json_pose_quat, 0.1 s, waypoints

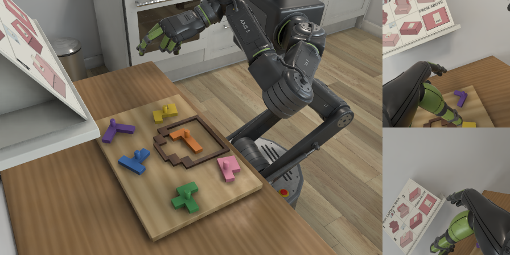R 461 47 411, 60 80 6, 80 -59 -4, 96, tips 15 -12 123, 21 106 124, 4 106 125, -13 107 122, -28 104 102. L 472 164 263, 42 -23 -88, -89 -28 -35, 96, tips 15 12 123, 24 -105 124, 6 -106 125, -10 -40 66, -22 -39 60. Camera 679 983 719, -26 -71 -66, -94 34 1
{"right": {"position": [0.461, 0.047, 0.411], "rotation": [0.339, -0.618, -0.296, -0.644], "gripper": 0.096, "thumb": [0.015, -0.012, 0.123], "index": [0.021, 0.106, 0.124], "middle": [0.004, 0.106, 0.125], "ring": [-0.013, 0.107, 0.122], "little": [-0.028, 0.104, 0.102]}, "left": {"position": [0.472, 0.164, 0.263], "rotation": [0.040, -0.762, 0.599, -0.243], "gripper": 0.096, "thumb": [0.015, 0.012, 0.123], "index": [0.024, -0.105, 0.124], "middle": [0.006, -0.106, 0.125], "ring": [-0.010, -0.040, 0.066], "little": [-0.022, -0.039, 0.060]}}

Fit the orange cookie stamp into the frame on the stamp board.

{"right": {"rotation": [0.339, -0.618, -0.296, -0.645]}, "left": {"position": [0.469, 0.164, 0.252], "rotation": [0.058, -0.759, 0.619, -0.196], "middle": [0.005, -0.106, 0.125], "little": [-0.021, -0.039, 0.059]}}
